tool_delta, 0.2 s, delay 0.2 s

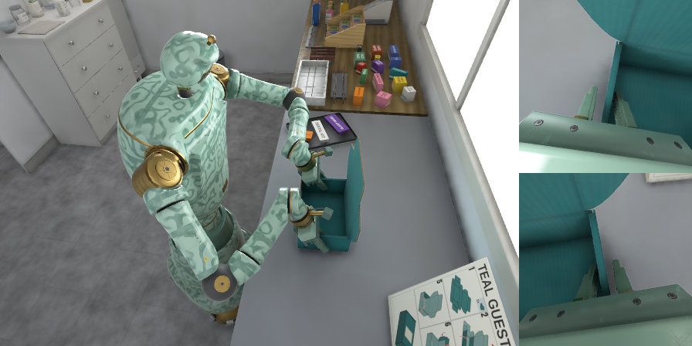R 141 890 541, 51 84 -18, -12 -14 -98, 26. L 173 878 789, 51 86 4, -14 13 -98, 29. Base. Camera 927, -5 72 70, 100 7 0

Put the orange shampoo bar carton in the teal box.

R514524427516479497509 L508450444488463498529 B500500500
